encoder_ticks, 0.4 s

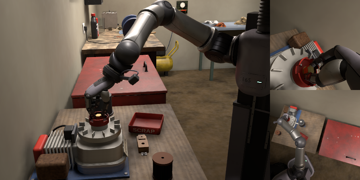R joints 133 35 31 82 93 53 -106, 620 -271 160, 0 0 -100, 83 -56 0, 5, tips 11 27 105, 15 51 105, 6 38 59, -8 35 51. Torso joints 726. Base. Camera 1072 286 502, -70 -63 -35, -66 75 -3
3556,2441,2399,2978,3101,2654,847,5,11,27,105,15,51,105,6,38,59,-8,35,51,726,0,0,2048

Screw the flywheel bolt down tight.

3555,2440,2399,2977,3102,2654,847,11,14,22,104,13,56,105,6,38,59,-8,35,51,726,0,0,2048
